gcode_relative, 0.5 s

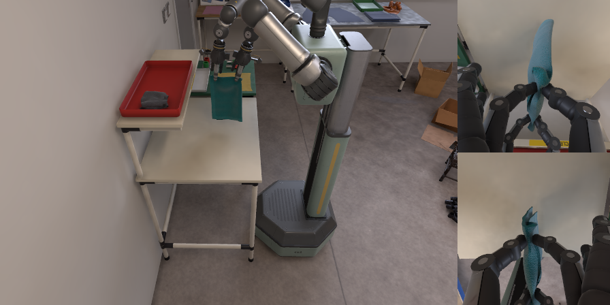R 499 -163 303, 16 5 -99, 1 -100 -5, 3, tips 0 -17 144, 23 85 142, 0 4 146, -23 78 145. L 390 -163 300, 31 1 -95, 0 100 1, 1, tips 0 19 143, 23 -78 145, 0 0 145, -23 -78 145. Base. Camera 366 1243 1039, 4 -74 -67, -100 -3 -2

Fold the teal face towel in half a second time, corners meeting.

T1 G91 G1 X0.3 Y64.3 Z-45.5 A1.3 B0.1 C0.2 S0.0
T2 G91 G1 X0.6 Y63.9 Z-45.3 A1.3 B0.0 C0.4 S0.0
